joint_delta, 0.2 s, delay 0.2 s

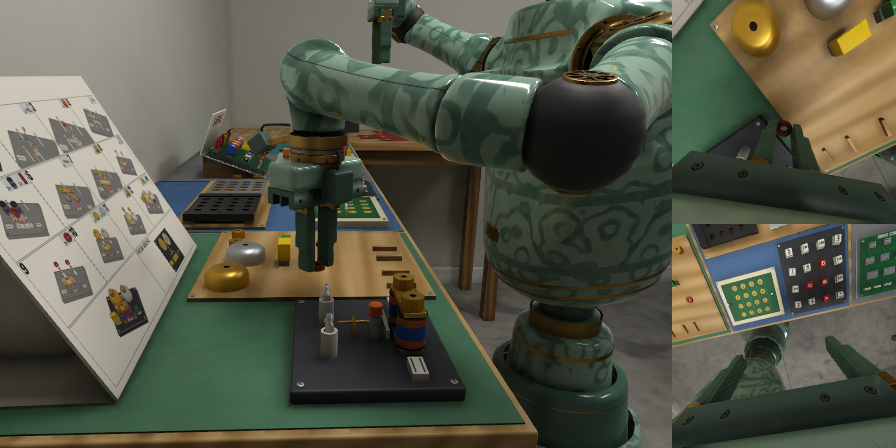R joints 131 58 -79 122 -110 144 -164, 332 -245 302, 0 0 -100, 0 -100 0, 110. L joints 79 55 -69 109 -141 120 -38, 474 274 49, 1 0 -100, -75 -66 -1, 21. Torso joints 293. Base. Camera 488 893 266, -6 -96 -27, -100 6 1

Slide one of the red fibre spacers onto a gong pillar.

L524620513468548497410495 B500500500
